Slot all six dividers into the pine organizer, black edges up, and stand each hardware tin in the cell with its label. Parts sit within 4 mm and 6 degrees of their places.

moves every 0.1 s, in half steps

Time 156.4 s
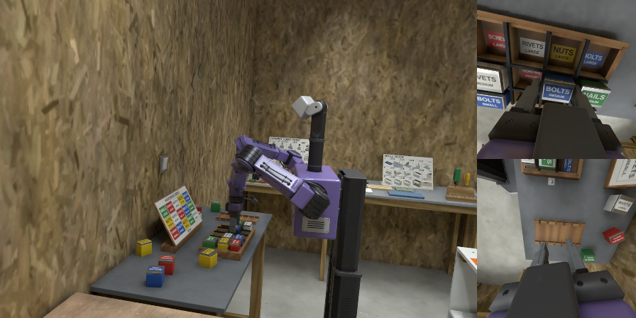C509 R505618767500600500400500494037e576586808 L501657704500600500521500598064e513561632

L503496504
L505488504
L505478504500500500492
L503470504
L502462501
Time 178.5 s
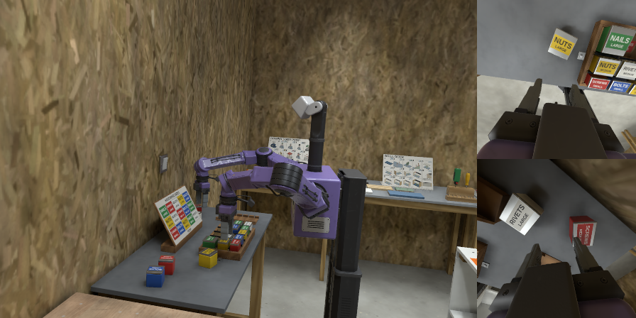C509 R452652782501600500450501586065e536582789 L494638625500600500523500597056e540563558

R433502581501526503500
R454502554501516503500
R474500527
R488500512
hold
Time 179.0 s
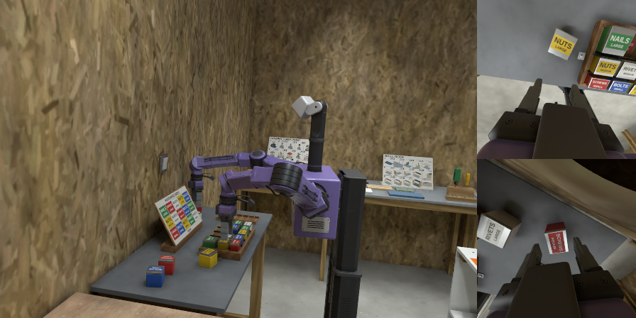C509 R445652791501600500458501591065e528586782 L494638625500600500523500597056e540563558

hold
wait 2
R500524500
R500544500e496524500
R500550500e496528500
R500536500500502500500
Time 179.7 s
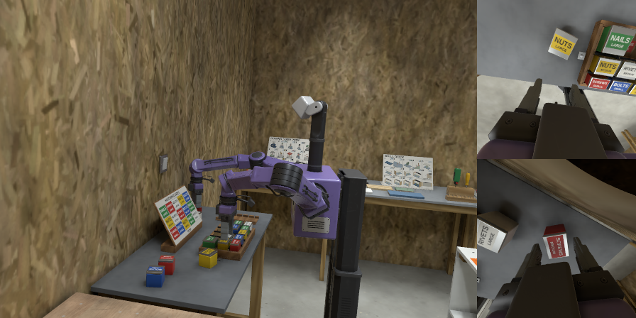C509 R445657791500600500458500591065e527589782 L494638625500600500523500597056e540563558

R500520500
R500508500500502500471
R501504498500500500500
hold
hold
R500496500
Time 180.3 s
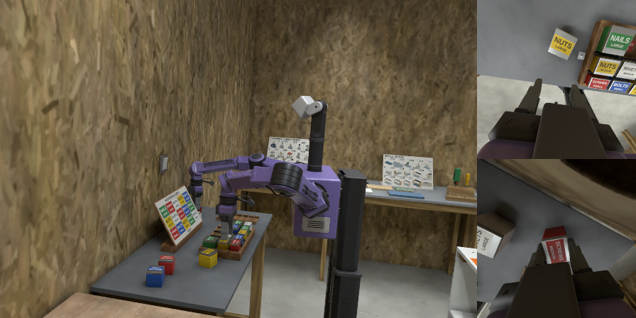C509 R445660791500600500458500591044e527590782 L494638625500600500523500597056e540563558

R503478499
R508452497
R526424492500496500500
R548406483500490500500
R585414470500482500500e586446570
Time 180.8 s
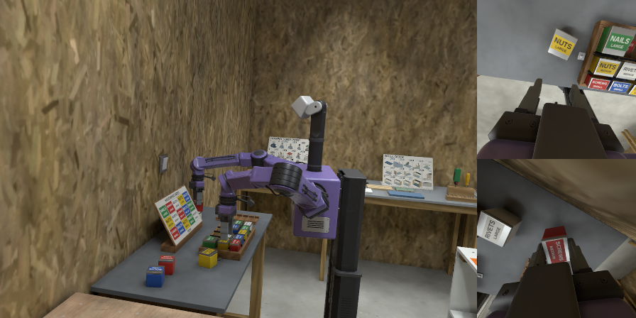C509 R448651790500600500457500590044e531584785 L494638625500600500523500597056e540563558

R615430455498474499500e610460581
R633448435498468499500e619478581
R638458420498464499500e611492569
R631466398499462497500e591500550
R616470383499462497500
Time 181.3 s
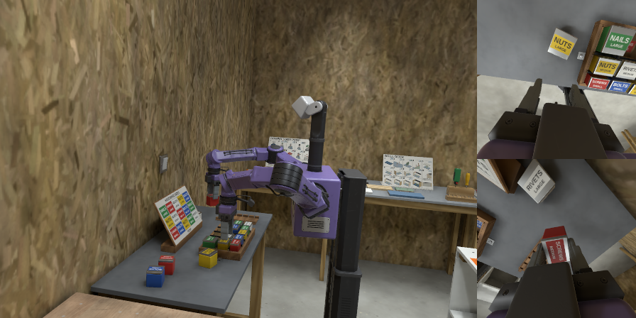C509 R471640778499600500439499580044e552579800 L494638625500600500523500597056e540563558

R596476364499460497500
R577480353499462497500
R560484342499462497500
R546488338499464497500e454466467
R539490335498464499500e439462455
